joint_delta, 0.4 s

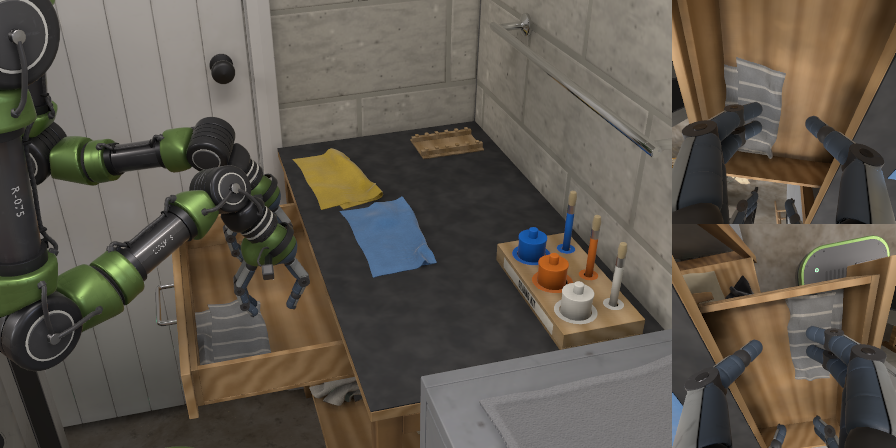R joints -38 -14 116 -25 -74 -137, 371 -47 835, -5 0 -100, -100 8 5, 48, tips 0 -33 146, 12 32 146, -12 32 146. L joints -24 -20 121 -17 -67 -153, 372 122 836, -5 0 -100, 100 3 -5, 48, tips 0 33 145, 12 -32 146, -12 -32 147. Torso joints 658. Base. Camera 277 -1118 1649, 17 83 -53, 97 -22 -5

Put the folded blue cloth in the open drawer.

R577591457538499404500t500500500i500500501m500500501 L560609450532474435501t500500500i500500500m500500500 B500500500
